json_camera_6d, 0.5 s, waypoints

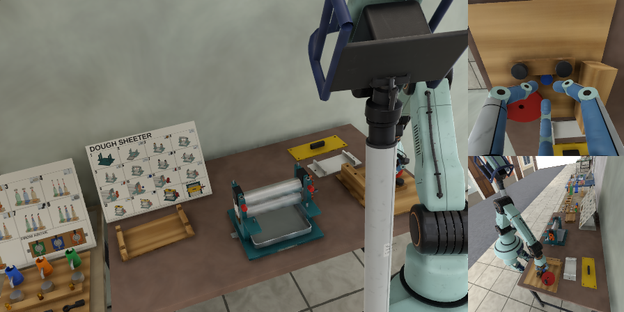R 565 65 1398, 9 82 57, -96 -8 26, 30, tips 0 -24 146, 19 11 147, -20 12 147. Base. Camera 978, -10 -82 -57
{"arm": {"position": [0.565, 0.065, 1.398], "rotation": [-0.259, 0.568, -0.781, -0.962, -0.075, 0.264], "gripper": 0.030, "thumb": [0.000, -0.024, 0.146], "index": [0.019, 0.011, 0.147], "middle": [-0.020, 0.012, 0.147]}, "base": [0.000, 0.000, 0.000]}

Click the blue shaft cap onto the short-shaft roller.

{"arm": {"position": [0.566, 0.079, 1.409], "rotation": [-0.303, 0.563, -0.769, -0.949, -0.101, 0.299], "gripper": 0.013, "thumb": [0.000, -0.016, 0.146], "index": [0.010, 0.005, 0.147], "middle": [-0.013, 0.007, 0.147]}, "base": [0.000, 0.000, 0.000]}
